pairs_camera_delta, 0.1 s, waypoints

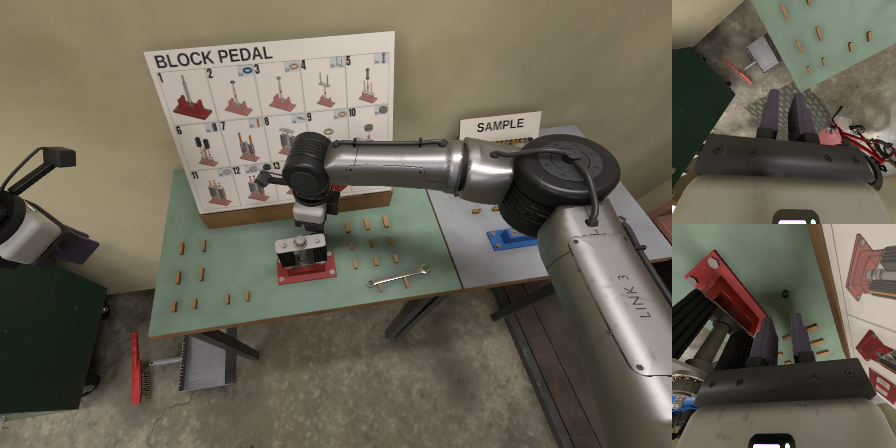R -42 -6 612, 0 51 86, 17 -85 50, 20. L -387 34 442, 9 36 93, 85 46 -26, 15. Base. Head -8 60. Camera 603, 0 -50 -87

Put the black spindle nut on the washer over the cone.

R: position x=+0 y=+9 z=+16 rotation rx=+0.4 ry=-1.8 rz=-3.0 | L: position x=+0 y=+0 z=-1 rotation rx=+0.1 ry=+0.0 rz=+0.4 | base forward=+0 left=+0 turn_left=+0.1
